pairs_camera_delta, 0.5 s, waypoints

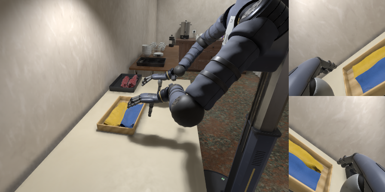R 43 -52 1155, -43 77 48, -88 -47 -3, 96, tips 15 -12 123, 21 106 124, 4 107 125, -13 107 121, -28 101 104. L -23 72 902, -43 76 48, 88 48 3, 96, tips 15 12 123, 21 -105 124, 4 -106 126, -12 -107 122, -28 -104 103. Base. Camera 1409, -1 -90 -44

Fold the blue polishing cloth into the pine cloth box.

R: position x=+29 y=-25 z=-1 rotation rx=-0.2 ry=-0.2 rz=-0.6 thumb thumb_x=+0 thumb_y=+1 thumb_z=+0 index index_x=+0 index_y=+0 index_z=+0 middle middle_x=+0 middle_y=+0 middle_z=+0 ring ring_x=+0 ring_y=+0 ring_z=+0 little little_x=-1 little_y=+3 little_z=-2 | L: position x=+15 y=-5 z=-39 rotation rx=-0.5 ry=-0.1 rz=-0.8 thumb thumb_x=+0 thumb_y=+0 thumb_z=+0 index index_x=+0 index_y=-1 index_z=+0 middle middle_x=+0 middle_y=+1 middle_z=+0 ring ring_x=+0 ring_y=+0 ring_z=+0 little little_x=+0 little_y=-1 little_z=+0 | base forward=+0 left=+0 turn_left=+0.0
